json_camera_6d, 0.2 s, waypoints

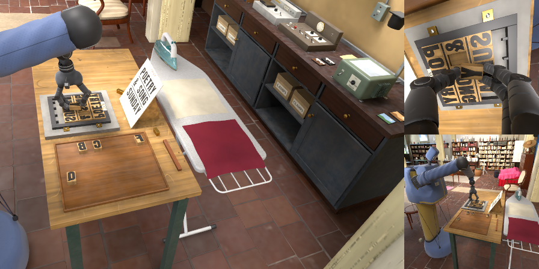R -586 -145 1515, -7 75 66, -99 4 -15, 46, tips 0 -35 176, 15 34 178, -15 34 178. Base. Camera 1917, 18 -74 -64
{"arm": {"position": [-0.586, -0.145, 1.515], "rotation": [0.141, 0.662, -0.736, -0.988, 0.044, -0.149], "gripper": 0.046, "thumb": [0.000, -0.035, 0.176], "index": [0.015, 0.034, 0.178], "middle": [-0.015, 0.034, 0.178]}, "base": [0.000, 0.000, 0.000]}

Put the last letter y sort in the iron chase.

{"arm": {"position": [-0.621, -0.174, 1.538], "rotation": [0.266, 0.666, -0.696, -0.962, 0.135, -0.238], "gripper": 0.031, "thumb": [0.000, -0.025, 0.174], "index": [0.015, 0.025, 0.176], "middle": [-0.015, 0.026, 0.177]}, "base": [0.000, 0.000, 0.000]}
